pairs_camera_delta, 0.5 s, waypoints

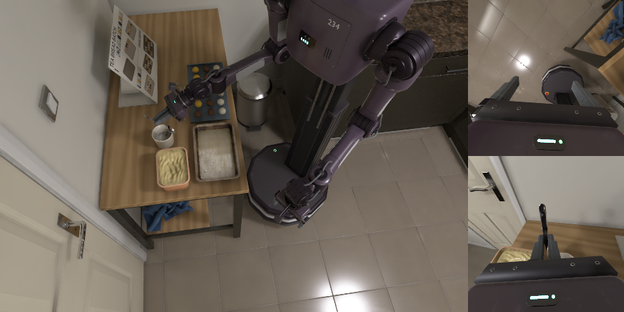R -301 -138 1212, -81 56 19, -42 -77 48, 9. L 199 210 1131, 0 49 87, -68 -64 36, 110. Base. Camera 2014, 1 -49 -87

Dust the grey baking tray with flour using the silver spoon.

R: position x=-48 y=-20 z=+29 rotation rx=+1.1 ry=+1.4 rz=+9.8 grip=-9 | L: position x=+0 y=+0 z=+0 rotation rx=+0.1 ry=+0.0 rz=+0.0 | base forward=+0 left=+0 turn_left=+0.0
